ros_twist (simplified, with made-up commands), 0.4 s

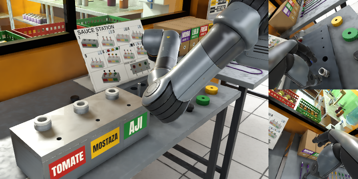R 432 -397 466, -1 0 -100, 90 -43 -1, 96, tips 17 -13 122, 29 106 123, 6 107 125, -18 107 121. L 420 4 102, 0 1 -100, -23 97 1, 34, tips 17 -22 124, 26 -72 125, 6 -72 125, -13 -40 66. Base. Camera -67 907 543, 51 -74 -43, -82 -58 3

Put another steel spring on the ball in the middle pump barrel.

right_twist: {linear: {x: 0.000, y: 0.000, z: 0.000}, angular: {x: 0.00, y: 0.00, z: 0.00}}
right_gripper: {position: 0.096}
right_thumb: {thumb_x: 0.000, thumb_y: 0.000, thumb_z: 0.000}
right_index: {index_x: 0.000, index_y: 0.000, index_z: 0.000}
right_middle: {middle_x: 0.000, middle_y: 0.000, middle_z: 0.000}
right_ring: {ring_x: 0.000, ring_y: 0.000, ring_z: 0.000}
left_twist: {linear: {x: -0.003, y: -0.012, z: -0.004}, angular: {x: 0.00, y: 0.00, z: -0.01}}
left_gripper: {position: 0.034}
left_thumb: {thumb_x: 0.000, thumb_y: 0.000, thumb_z: 0.000}
left_index: {index_x: 0.000, index_y: 0.000, index_z: 0.000}
left_middle: {middle_x: 0.000, middle_y: 0.000, middle_z: 0.000}
left_ring: {ring_x: 0.000, ring_y: 0.000, ring_z: 0.000}
cmd_vel: {linear: {x: 0.000, y: 0.000}, angular: {z: 0.000}}
